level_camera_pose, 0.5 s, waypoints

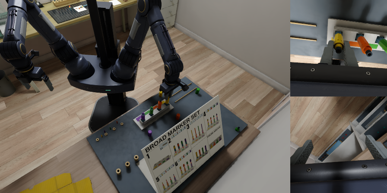R -517 649 564, 0 100 0, 100 0 -9, 110. L 141 758 599, 0 100 0, -76 0 -65, 20. Base. Camera 1726, 1 78 62, 100 -2 0
R371662391500600500600500491110 L535689400500600500424500435020 B500500500

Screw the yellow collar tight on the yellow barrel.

L535689400500600500424500435035
